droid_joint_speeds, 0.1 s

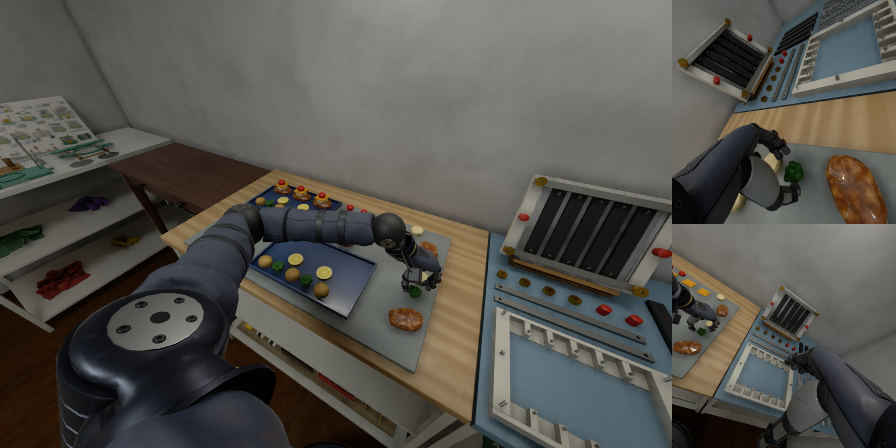R joints 130 51 -74 135 105 -102 86, 334 -152 369, 0 0 -100, 100 0 0, 96, tips 15 -12 123, 21 106 124, 4 106 125, -13 107 122, -28 104 102. L joints 62 49 -72 111 59 -59 23, 526 130 55, 0 0 -100, -78 63 0, 43, tips 15 -18 125, 23 -75 126, 7 -75 126, -10 -40 66, -22 -39 60. Torso joints 658. Base. Camera 115 56 560, 59 50 -63, 65 -76 0

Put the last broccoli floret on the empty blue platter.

[0.01, -0.01, 0.00, 0.00, 0.01, 0.00, 0.01, 0.00, 0.000, 0.000, 0.000, 0.000, 0.000, 0.000, 0.000, 0.000, 0.000, 0.000, 0.000, 0.000, 0.000, 0.000, 0.000, -0.08, 0.00, -0.02, -0.03, -0.08, 0.08, -0.01, 0.65, 0.000, 0.000, 0.000, 0.000, 0.018, 0.000, 0.000, 0.017, 0.000, 0.000, 0.000, 0.000, 0.000, 0.000, 0.000, 0.000, 0.000, 0.000, 0.00]
